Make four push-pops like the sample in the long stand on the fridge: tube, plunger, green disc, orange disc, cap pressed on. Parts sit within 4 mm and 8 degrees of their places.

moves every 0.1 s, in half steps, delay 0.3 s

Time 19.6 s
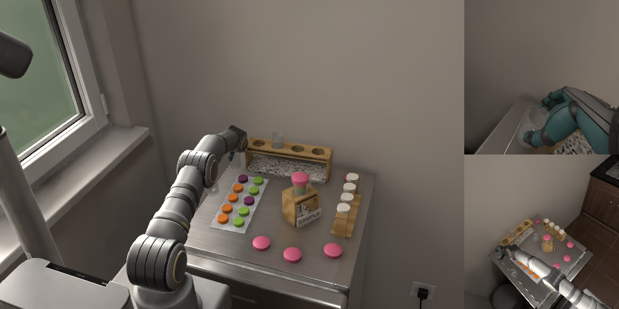C533 R486710569472592527548489587042t513511605i518566606m504565606e467648460

R503454499502504501500t500506499i500496499m500498499
R504422498502510504500t502521496i499489498m500494498
R508398495504518505500t503533490i499482494m500489496
R516384493505524508500t503535488i499479493m500488496
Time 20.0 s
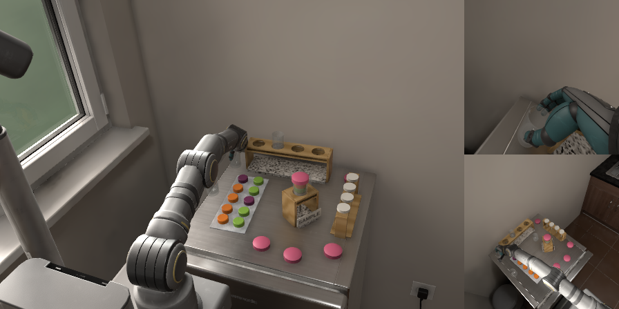C533 R486707569472592527549489587039t513511605i518562606m504563606e467646460

R528380491507526509500t503535488i499477493m500486496
R548388489507526509500
R569404485507526509500
R588444480505526508500m501487496
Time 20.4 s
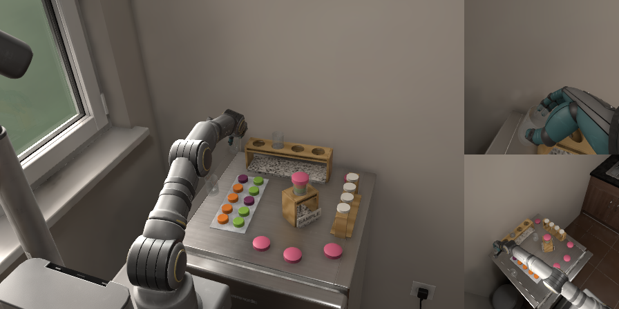C533 R488689569472590533560489580035t513515604i517562605m503562605e464636457

R597486478505526508500
R583524482506522506500
R558540488504518505500
R529534494503510502500
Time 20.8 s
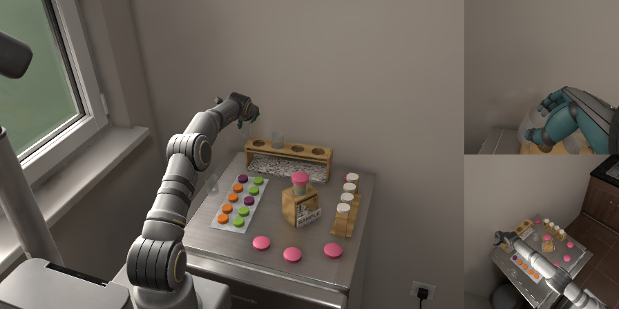C533 R501677566474588541572490569035t513514604i517562605m503562605e466633455

R512520495
hold
hold
R500498500
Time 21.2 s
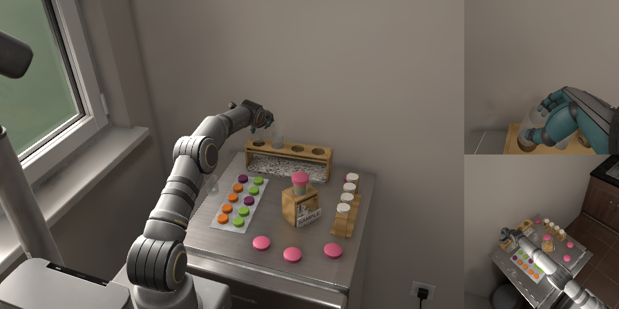C533 R509682565475586545577490563035t513514604i517562605m503562605e469634455

hold
R499498502495506501500
R498500503488510500500
R498508503
R499518502
R505520496
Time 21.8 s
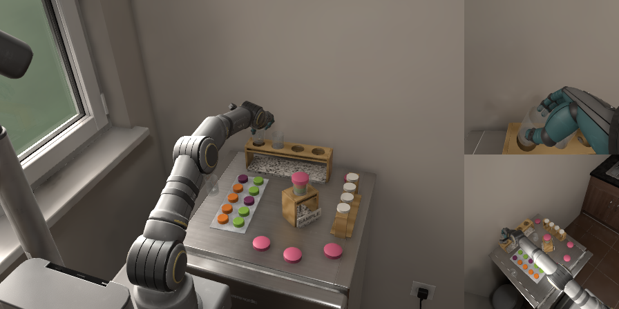C533 R509682565476587544578491562035t513514604i517562605m503562605e467636456

R506514494498502499500
R504510498495502497500
R498510503491500492500
R496512507487500490500
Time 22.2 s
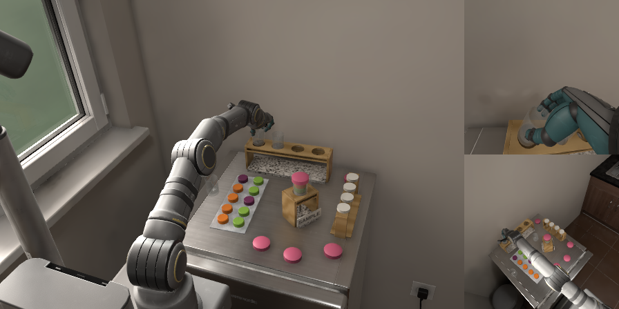C533 R509685565477588541580493560035t513514604i517562605m503562605e467637457

R493512508489500491500
R495508504491500495500t502535487
hold
hold
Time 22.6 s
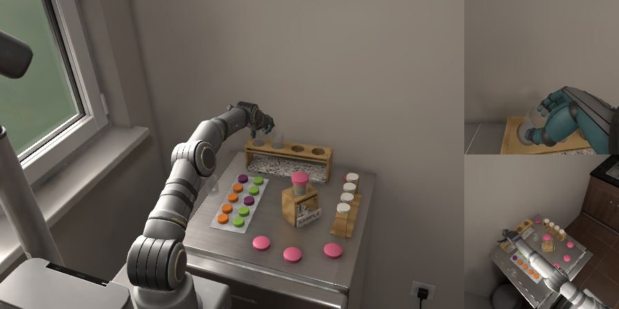C533 R509687565481591536580493560035t513514604i517562605m503562605e466642459

hold
R503500499t501527492i501482495m501490497
R503502499t500509498i500494499m500497499
Rt500499500i499501500m500501500
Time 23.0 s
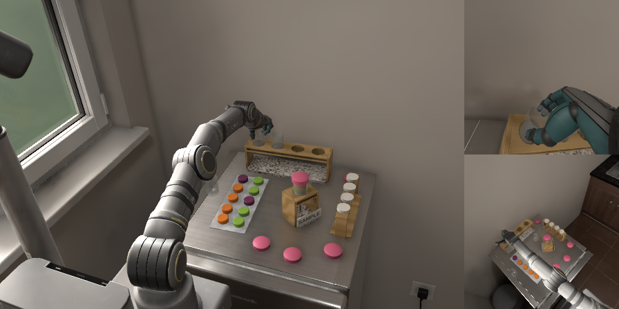C533 R508688565482592534580493560035t512515604i517562605m503562605e466644460

Ri499502500m500501500
Rt501499500i499502500m500502500
R501496498t500499500i500502500m500502500
R499476497501498498500t500495500i500505500m500506500
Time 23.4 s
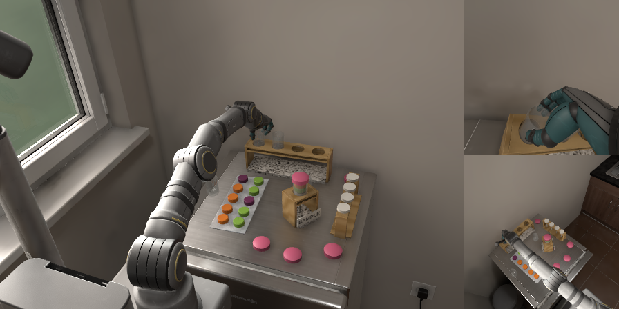C533 R508688565482592534580493560038t512512604i517563605m503563605e466644460

R494454494499496497500t500490500i501511500m500510500
R469442477495484492500t501493500i501509500
R440446453488474488500i501504500
R411464434486464485500t501500500
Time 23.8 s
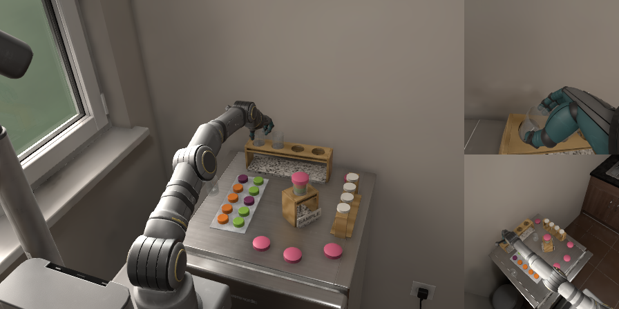C533 R508687565483592534579493561046t512509604i517567605m503567605e466642459

R399488419482462483500e436388439
R396512417482460483500e443408439
R396526417481460484500
R398538421481460484500
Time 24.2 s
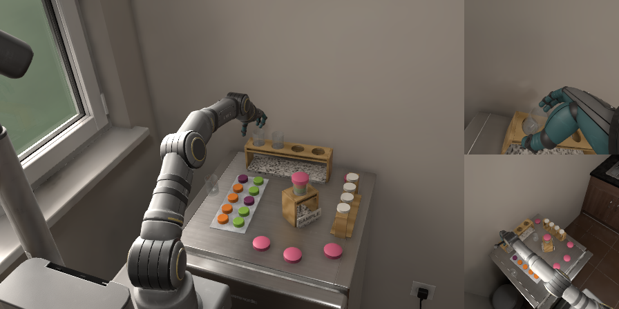C533 R498679558485595526569491572057t513504604i518574605m503574605e458624452

R401550423481460484500
R409564430482462483500
R419574436482462483500
R441576454485468486500
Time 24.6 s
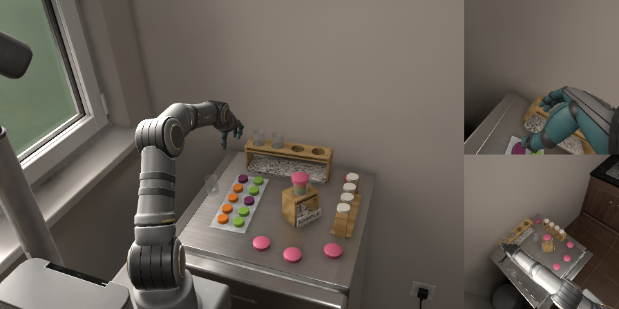C533 R480684543490599513549493587057t513504604i518574605m503574605e450612442

R462570470487474490500
R482548487491484495500
hold
hold
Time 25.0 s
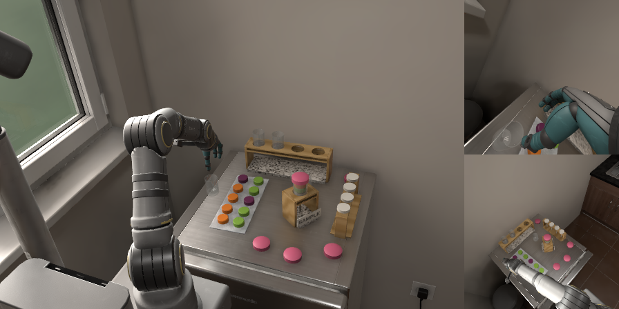C533 R467696533498600503529498596057t513504604i518574605m503574605e448611440

R501500498500500500500
hold
hold
R502514501
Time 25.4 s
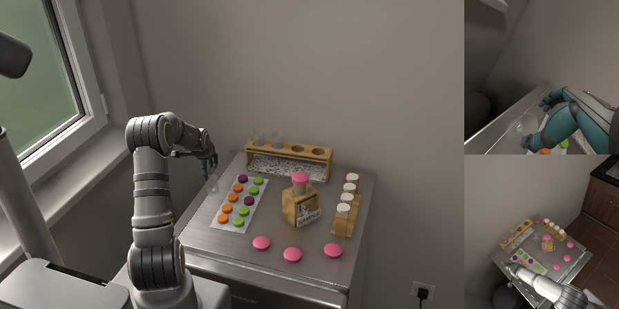C533 R465700532500600500524500597057t513504604i518574605m503574605e448611441

R503528502
R503542502
R504544500
R503532499
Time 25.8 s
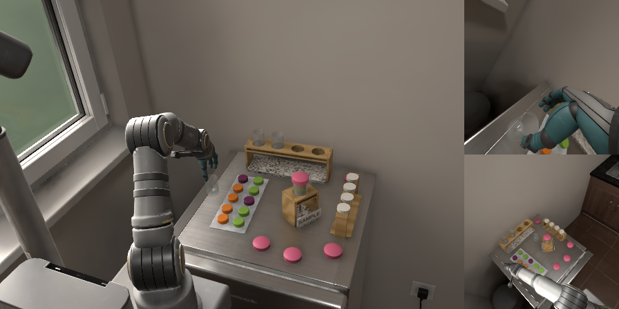C533 R465703532500600500524500597057t513504604i518574605m503574605e448612442

hold
hold
hold
R501502498t500504500i500497500m500497500
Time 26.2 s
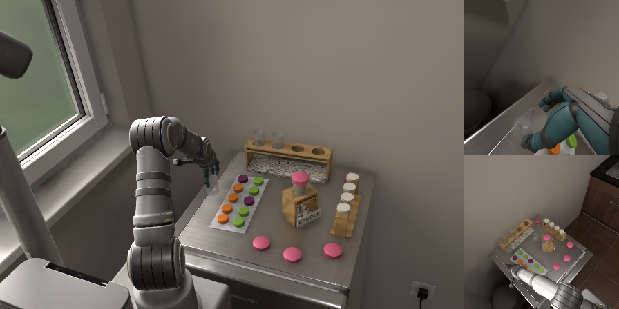C533 R466708532500600500524500597057t513504604i518574605m503574605e449615445

R501504498t500506500i500495500m500495500
Ri500495500
Rt500505500i500495500m500495500
Rt500505500i500495500m500495500
Ri500495500m500495500
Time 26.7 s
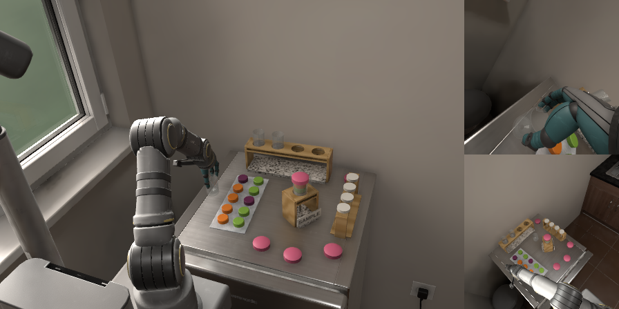C533 R466709532500600500524500597048t513509604i518570605m503570605e449615445

Rt499504500i500495500m500495500
R502494501t499504500i500495500m500495500
R502474501t500499500i500501500m500495500
R506448501500504500500t501507499i500496499m500498499
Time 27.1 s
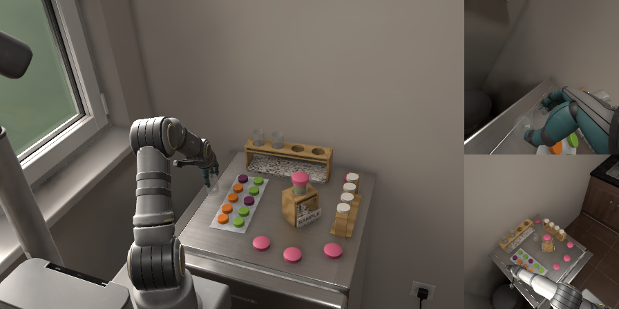C533 R466709532500600500524500597039t513513604i518564605m503565605e449615445

R524418498502510501500t502521496i500488497m501495498
R546398497502516501500t503533490i499480495m501491497
R572392496502520504500t503534489i499478494m501489497
R590396493501520503500t503534488i499477493m500487496
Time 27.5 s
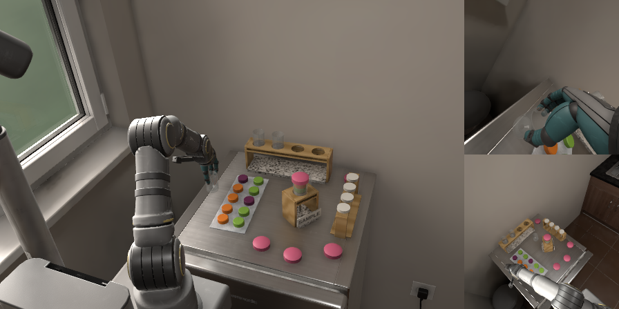C533 R467702532500600500526500597036t513514604i518563605m503563605e448612442

R605408488501520503500
R612416483502520501500
R616426476503520502500m501487496
R618432470503520502500
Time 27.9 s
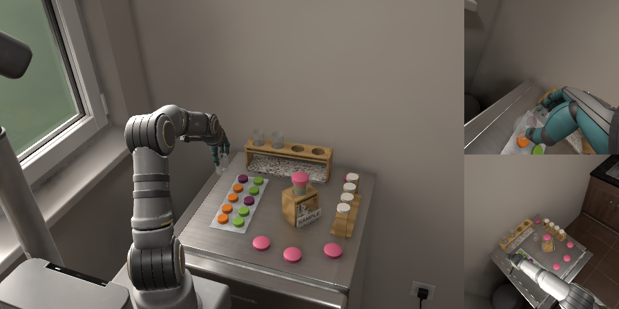C533 R480684531498600501537499593034t513516604i518562605m503563605e451608436

R619438464502520504500
R620440457501518503500
R621444453501518503500
R619446447502518501500
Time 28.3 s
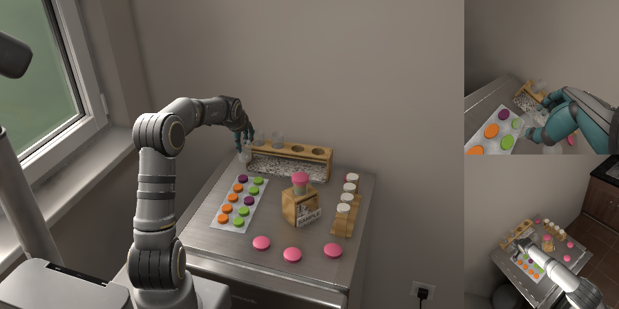C533 R500672526497600503548498588034t513516604i518562605m503563605e456606433

R616448441502518501500
R615450435502518501500
R611452431502518501500
R609454425502518501500
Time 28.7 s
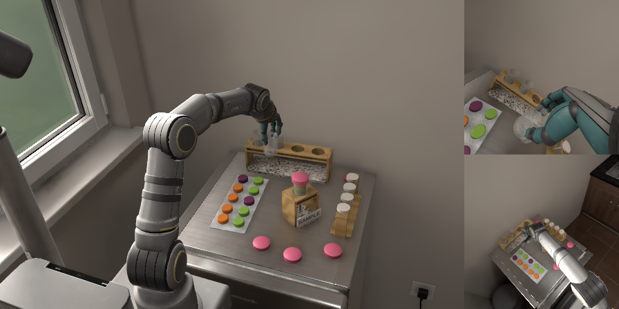C533 R520663517496600505557498582034t513516604i518562605m503563605e462606431

R605456420502518501500
R603456417501518503500
R599456412502518504500
R596456408502518504500
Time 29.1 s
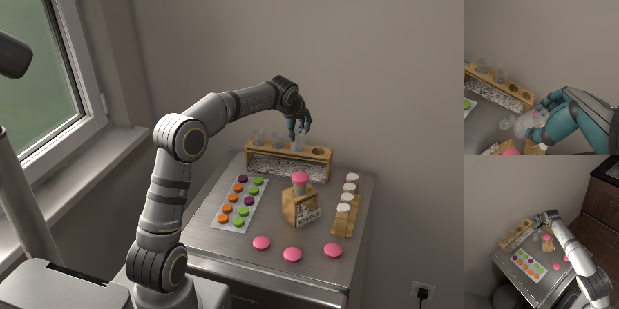C533 R539655505496600506566498575034t513516604i518562605m503563605e468606428

R592456403502518501500
R587458400502518501500
R582456397502518501500
R576456394502518504500
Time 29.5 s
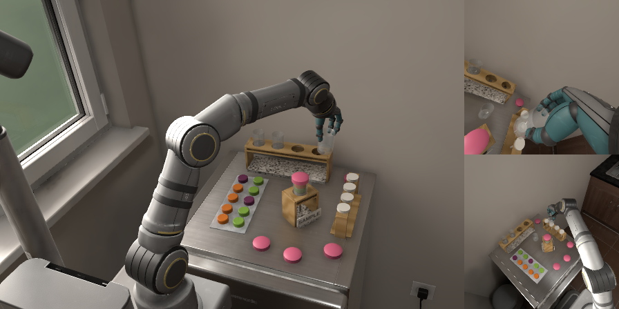C533 R556647489495600508573499568034t513516604i518562605m503563605e474607425

R573454392501520503500
R571454388501522503500
R565452385502522501500
R561454385503522502500
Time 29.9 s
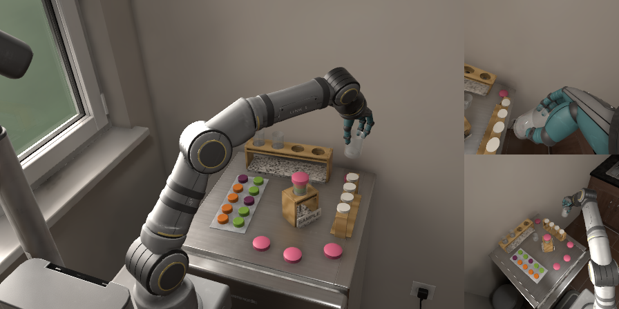C533 R569640471494599510580499559034t513516604i518562605m503563605e481609421

R554454388503522502500
R547458397502522504500
R529470431
R513486466
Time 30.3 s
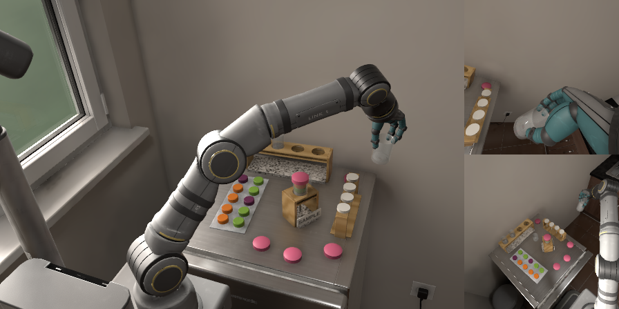C533 R580631451494599512588499548034t513516604i518562605m503563605e489612416

R504496493500502500500
hold
hold
hold
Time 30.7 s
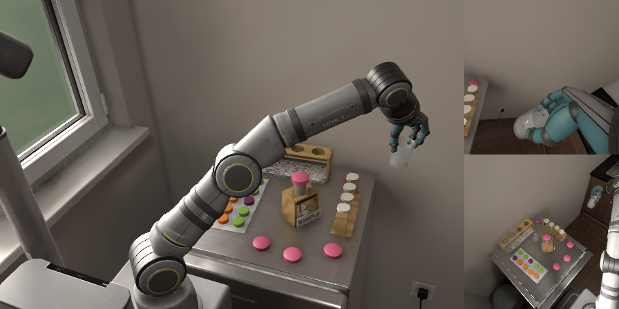C533 R583628442494599513590500543034t513516604i518562605m503563605e494616412

B499495501
B498487504
B497476508
B495467511
B494457513
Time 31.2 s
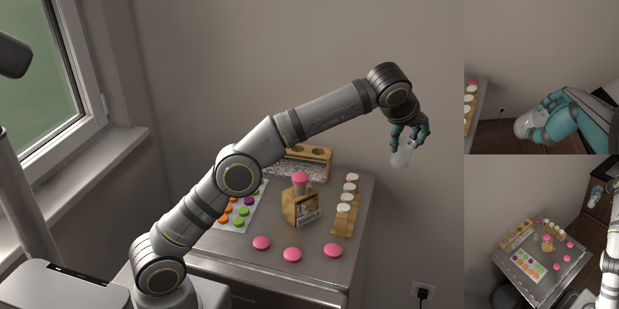C533 R584628442494599513591500542034t513516604i518562605m503563605e496616411

B492449515
B492442518
R503500499 B491437520
B491432522
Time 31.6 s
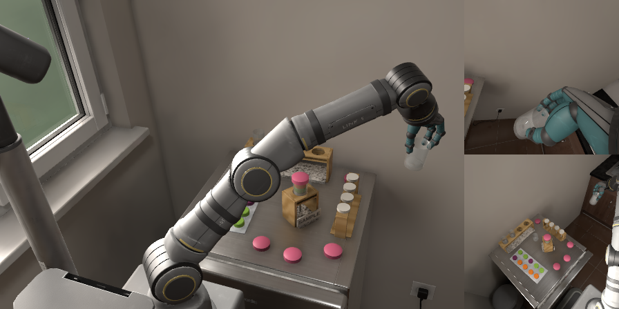C533 R594628439494599513589500545034t513516604i518562605m503563605e509616405

B490428523
B490426523
Rt502534488 B490426523
B490427523
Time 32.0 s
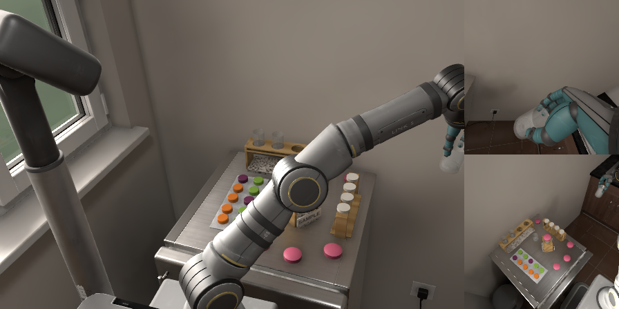C533 R614628434493599512586500550034t513516604i518562605m503563605e531616395

B490430522
B491434521
B492439519
B492446517
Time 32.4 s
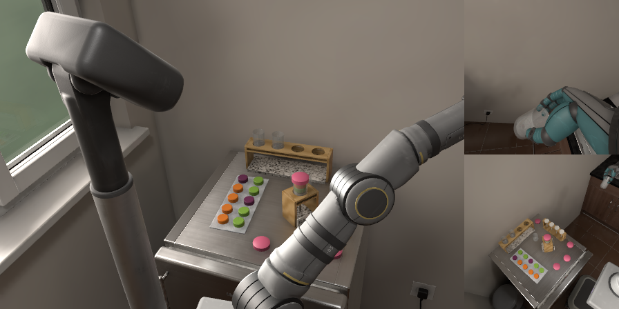C533 R636628430492599512583500556034t512516604i518562605m503563605e555616386

B493454514
B494463512
B496472509
B497482506
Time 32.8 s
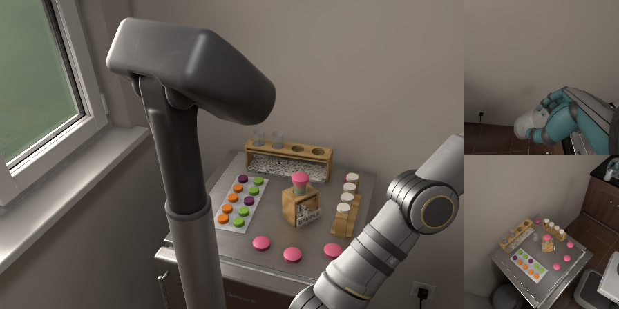C533 R655628428491599511580500560034t512516604i518562605m503563605e575616380

hold
B500496504
B501495510
B502490519
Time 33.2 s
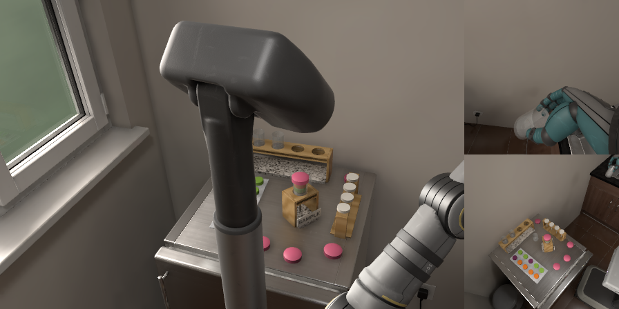C533 R662628427491599511579500562034t512516604i518562605m503563605e582616378

B503485528
B504480536
B505476543
B506473550
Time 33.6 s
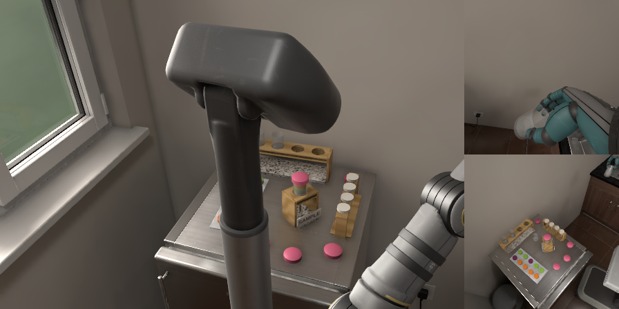C533 R661628432491599511576500565034t512516604i518562605m503563605e584616380

B507469558
B508466564
B508463570
B509460575
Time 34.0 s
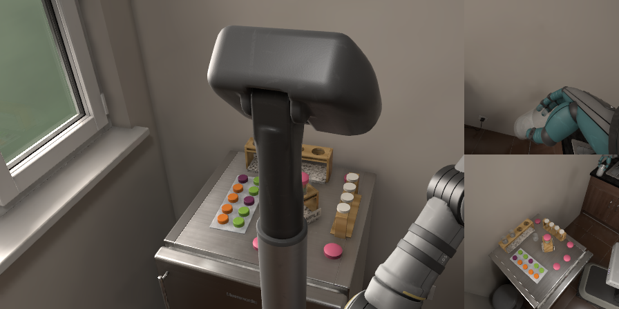C533 R659628447490599510568500574034t512516604i518562605m503563605e589616386

B510457580
B511455583
B511454586
Rt504534488 B511453588
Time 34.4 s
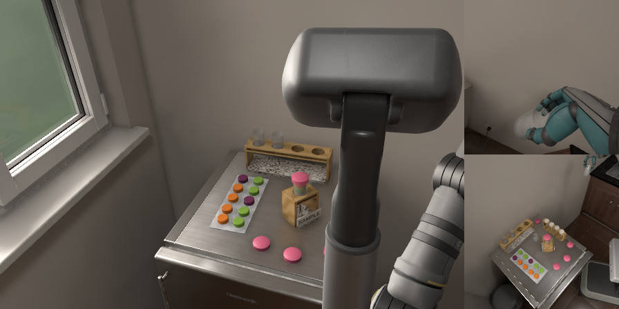C533 R651628470488599507552500586034t512516604i518562605m503563605e594616397

B512452590
B512451590
B512451590
B512452589
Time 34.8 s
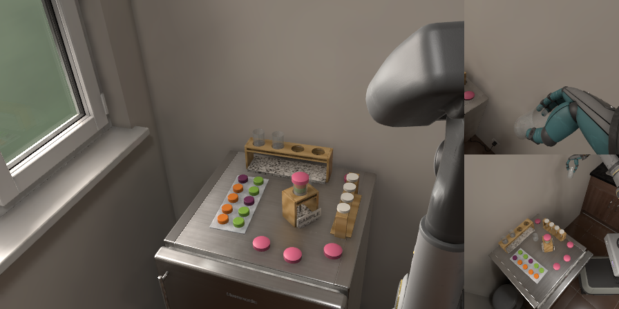C533 R635628495486599504530500596034t512516604i518562605m503563605e598616411

B512454588
B511455585
B510457582
B509458577
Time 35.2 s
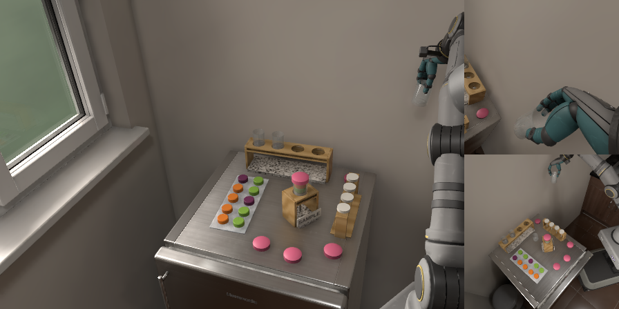C533 R614628517486599501505500600034t513516604i518562605m503563605e598616426

B509461573
B508464567
B507467561
B506471554
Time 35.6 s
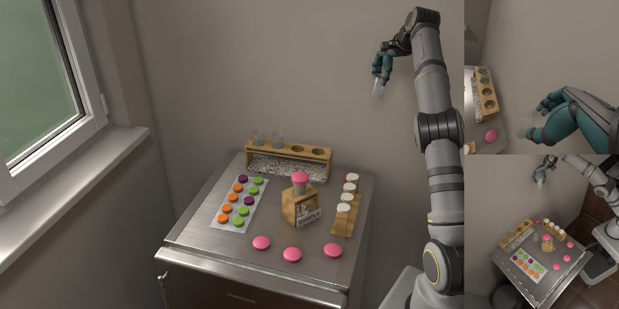C533 R590628531486599498482500598034t513516604i518562605m503563605e595616439

B506474548
B505479540
B503483532
B502487524
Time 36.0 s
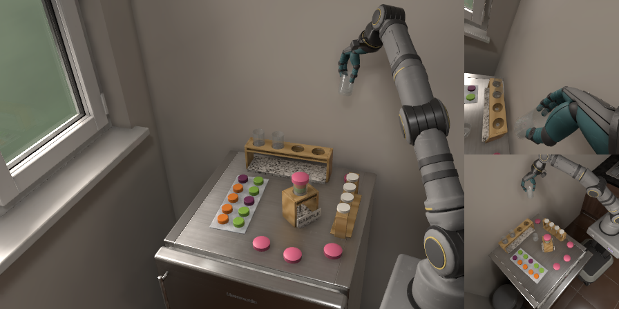C533 R570628538487599495466500594034t513516604i518562605m503563605e591616447

B501491516
hold
hold
hold
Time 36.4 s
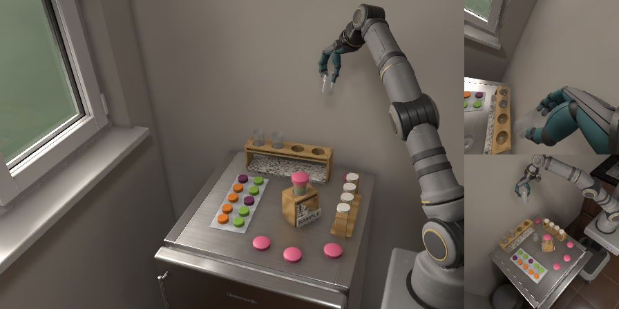C533 R560628540487599494458500591034t513516604i518562605m503563605e589616451

R498528503t505534487
R497560510
R496594514
R494608515
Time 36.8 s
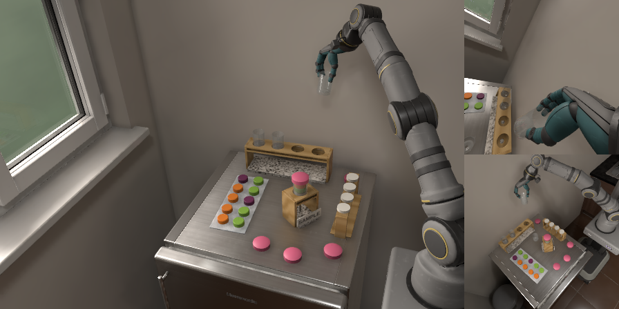C533 R559628540487599494458500591034t513516604i518562605m503563605e589615450

R495616516
R495618516
R496620514
R497620512
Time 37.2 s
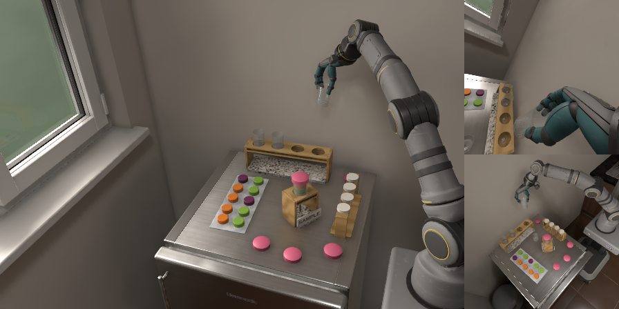C533 R558643543487599494458500591034t514516604i518562605m503563605e587613447

R497618510
R498610508
R499596506t502534488i499477493
R500576504
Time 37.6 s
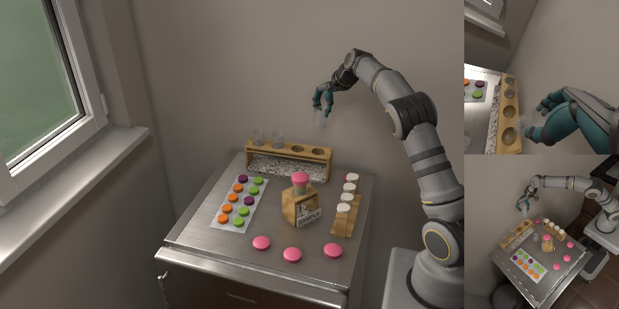C533 R558664545487599494458500591034t515516604i518562605m503562605e586614448

R499546502
hold
hold
hold
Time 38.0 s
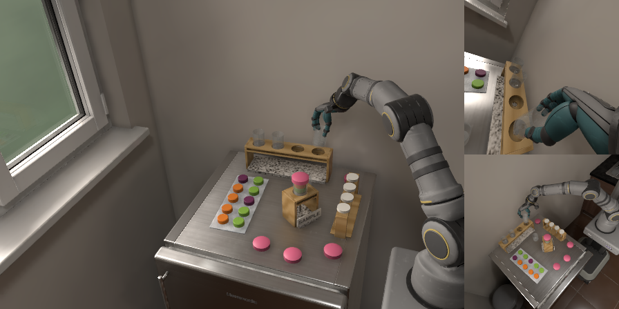C533 R558680546487599494458500591034t515516604i518562605m503562605e586617451

hold
Rt501534487
R497500501
R496500500
hold
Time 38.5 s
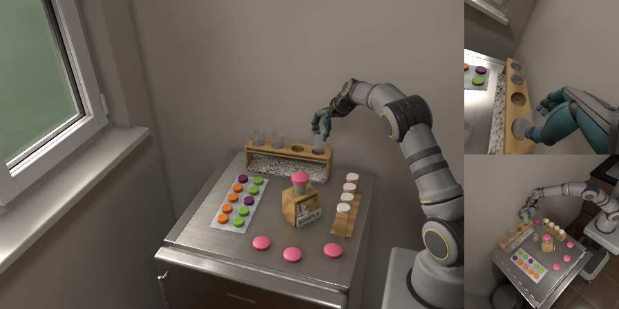C533 R558682546487599494458500591034t514516604i518562605m503562605e586617451

hold
hold
R497510501498500499500
R499520502
R501522503
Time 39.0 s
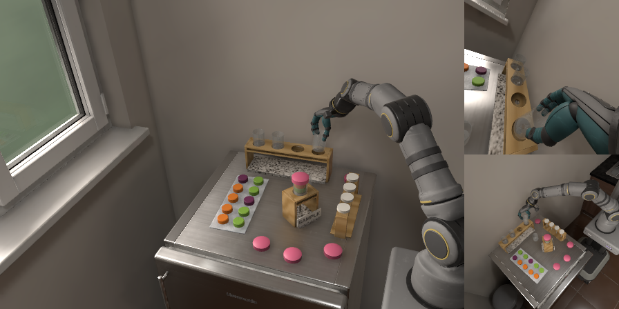C533 R557682546487599494458500591034t513516604i518562605m503563605e586617451

R505514503
R500510500503500495500
R495512497505500487500
R487514495508500482500
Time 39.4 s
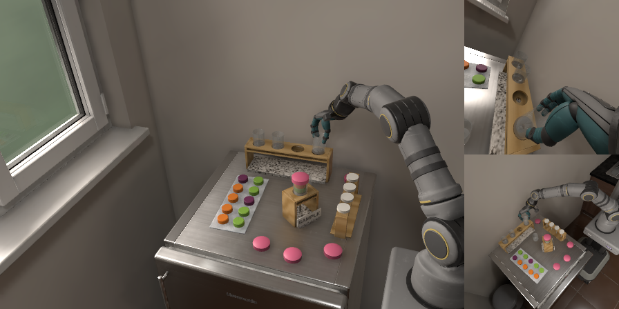C533 R557685547488599493458501591034t513516604i518562605m503563605e586618452

R485514494509500480500
R489508496507500483500
hold
hold
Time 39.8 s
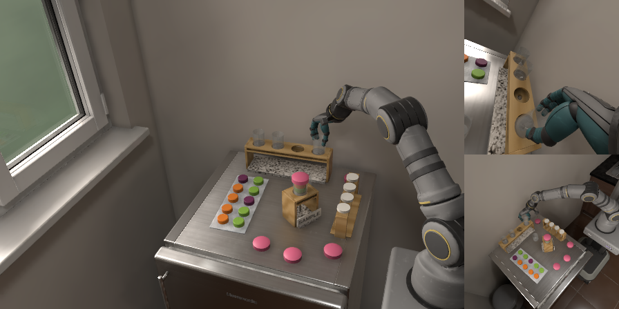C533 R556687546496600497458501591034t513516604i518562605m503563605e582618451

hold
hold
hold
R500500500
